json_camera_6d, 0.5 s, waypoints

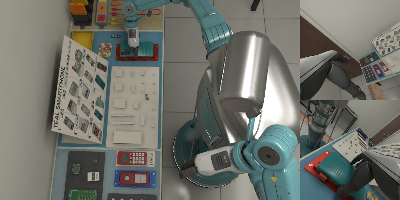R -67 -256 1597, 5 31 95, -3 95 -31, 56, tips 15 -1 125, 15 95 125, 6 45 62. L 140 161 798, 4 31 95, 97 -24 4, 96, tips 15 12 123, 21 -106 124, 4 -106 125. Base. Camera 2296, -4 -32 -95
{"right": {"position": [-0.067, -0.256, 1.597], "rotation": [0.998, 0.017, -0.058, -0.034, 0.949, -0.312], "gripper": 0.056, "thumb": [0.015, -0.001, 0.125], "index": [0.015, 0.095, 0.125], "middle": [0.006, 0.045, 0.062]}, "left": {"position": [0.140, 0.161, 0.798], "rotation": [-0.239, -0.919, 0.313, 0.970, -0.239, 0.041], "gripper": 0.096, "thumb": [0.015, 0.012, 0.123], "index": [0.021, -0.106, 0.124], "middle": [0.004, -0.106, 0.125]}, "base": [0.000, 0.000, 0.000]}

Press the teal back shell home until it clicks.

{"right": {"position": [-0.070, -0.260, 1.587], "rotation": [0.987, -0.026, -0.161, -0.027, 0.949, -0.314], "gripper": 0.054, "thumb": [0.015, 0.000, 0.125], "index": [0.015, 0.094, 0.125], "middle": [0.006, 0.043, 0.072]}, "left": {"position": [0.140, 0.161, 0.798], "rotation": [-0.239, -0.919, 0.313, 0.970, -0.239, 0.041], "gripper": 0.096, "thumb": [0.015, 0.012, 0.123], "index": [0.021, -0.106, 0.124], "middle": [0.004, -0.106, 0.125]}, "base": [0.000, 0.000, 0.000]}
